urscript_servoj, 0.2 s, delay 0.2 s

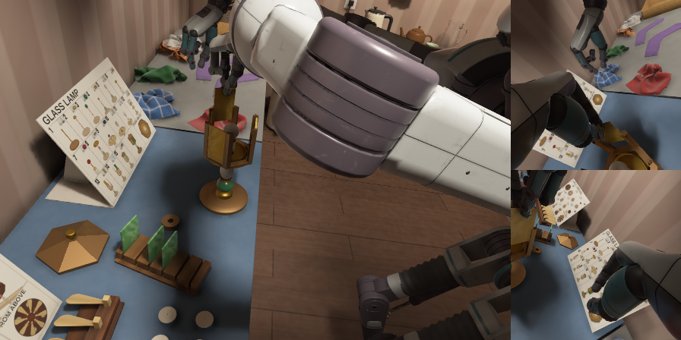R joints 108 66 -65 83 107 -68 -35, 801 -438 1069, 7 7 -100, 66 75 10, 3, tips 21 41 153, 24 75 155, 9 54 93. L joints 138 14 -99 99 79 -54 49, 692 -245 1096, 3 -4 -100, -71 71 -5, 0, tips 21 -45 154, 25 -63 154, 9 -56 79. Torso joints 407. Base. Camera 618 588 1481, -4 -79 -61, -99 -6 14
servoj([1.8909, 1.1499, -1.1406, 1.4505, 1.8684, -1.1829, -0.6148]) # right
rq_move(248) # right
set_thumb([0.021, 0.041, 0.153]) # right
set_index([0.024, 0.075, 0.155]) # right
set_middle([0.009, 0.054, 0.093]) # right
servoj([2.4064, 0.2434, -1.7200, 1.7254, 1.3703, -0.9339, 0.8503]) # left
rq_move(255) # left
set_thumb([0.021, -0.045, 0.154]) # left
set_index([0.025, -0.063, 0.154]) # left
set_middle([0.009, -0.056, 0.079]) # left
set_torso([0.407])
set_base([0.000, 0.000, 0.0000])

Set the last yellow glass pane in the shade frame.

servoj([1.8920, 1.1501, -1.1401, 1.4508, 1.8685, -1.1837, -0.6143]) # right
rq_move(247) # right
set_index([0.023, 0.076, 0.155]) # right
servoj([2.3607, 0.2405, -1.7644, 1.7472, 1.2828, -0.8947, 0.9055]) # left
set_thumb([0.025, -0.063, 0.148]) # left
set_index([0.026, -0.056, 0.151]) # left
set_base([0.000, 0.000, 0.0003])
